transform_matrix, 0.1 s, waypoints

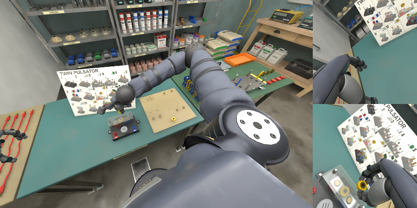R 507 -105 132, 1 0 -100, 99 10 1, 19, tips 14 29 124, 24 63 126, 6 63 125, -10 42 56, -22 42 51. L 544 297 195, 2 1 -100, -96 28 -2, 75, tips 15 -2 124, 24 -91 126, 7 -92 126, -10 -41 66, -22 -39 59. Base. Head -39 51. Camera 110 -48 616, 49 -39 -78, -63 -78 0
right matrix: -0.104 0.995 0.008 0.507 0.995 0.104 0.004 -0.105 0.003 0.008 -1.000 0.132; gripper: 0.019; thumb: 0.014 0.029 0.124; index: 0.024 0.063 0.126; middle: 0.006 0.063 0.125; ring: -0.010 0.042 0.056; little: -0.022 0.042 0.051
left matrix: -0.276 -0.961 0.018 0.544 -0.961 0.276 0.008 0.297 -0.013 -0.015 -1.000 0.195; gripper: 0.075; thumb: 0.015 -0.002 0.124; index: 0.024 -0.091 0.126; middle: 0.007 -0.092 0.126; ring: -0.010 -0.041 0.066; little: -0.022 -0.039 0.059
base: 0.000 0.000 0.000
head: -0.678 0.890

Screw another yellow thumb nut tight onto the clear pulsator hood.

right matrix: -0.104 0.995 0.003 0.506 0.995 0.104 -0.003 -0.027 -0.003 0.003 -1.000 0.143; gripper: 0.005; thumb: 0.016 0.043 0.120; index: 0.023 0.055 0.124; middle: 0.006 0.058 0.124; ring: -0.010 0.041 0.057; little: -0.021 0.041 0.052
left matrix: -0.276 -0.961 0.013 0.544 -0.961 0.276 0.000 0.297 -0.004 -0.013 -1.000 0.196; gripper: 0.076; index: 0.024 -0.091 0.125; ring: -0.010 -0.041 0.064; little: -0.021 -0.039 0.059
base: 0.000 0.000 -0.001
head: -0.675 0.889
